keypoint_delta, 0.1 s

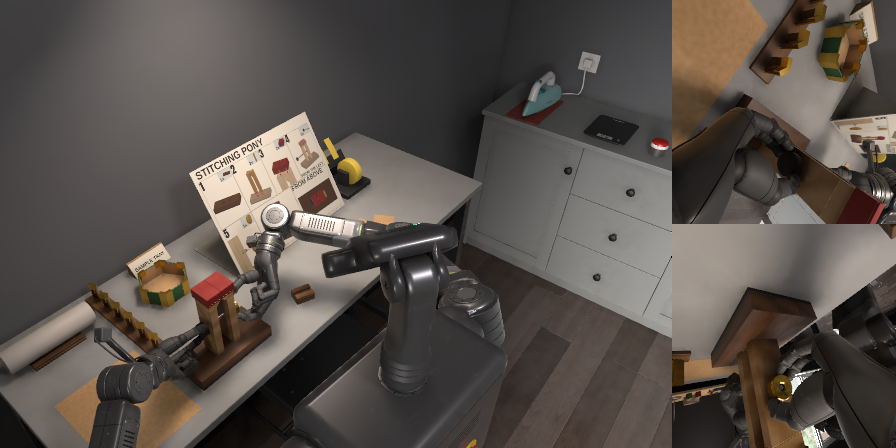R -217 896 856, -64 0 -77, 49 77 -41, 29, tips 14 24 124, 23 68 125, 6 67 125, -10 43 56, -22 42 51. L -282 895 780, 64 0 77, 37 -88 -31, 29, tips 14 -24 124, 24 -68 125, 6 -68 125, -10 -43 56, -22 -42 51. Base. Camera 1000, 0 61 79, 100 0 0

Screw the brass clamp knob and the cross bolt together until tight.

R501500500515484487484514512t500498500i500503501m500504500r500500500l501499500 L501501501482489514517511485t500503500i500497500m500497500r500501500l501500500 B500500500
